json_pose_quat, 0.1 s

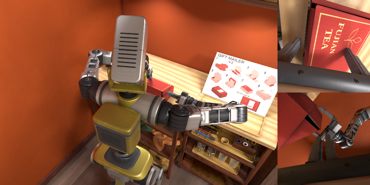R 426 -68 136, 17 98 0, -84 15 53, 10. L 488 119 102, 14 -2 -99, 98 -16 14, 100. Base. Camera -528 -335 1036, 66 33 -67, 44 -90 -2
{"right": {"position": [0.426, -0.068, 0.136], "rotation": [0.396, -0.289, 0.646, 0.585], "gripper": 0.010}, "left": {"position": [0.488, 0.119, 0.102], "rotation": [0.054, 0.761, 0.645, 0.045], "gripper": 0.100}, "base": [0.000, 0.000, 0.000]}

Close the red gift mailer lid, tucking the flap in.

{"left": {"position": [0.480, 0.120, 0.097], "rotation": [0.014, 0.764, 0.645, 0.013]}}
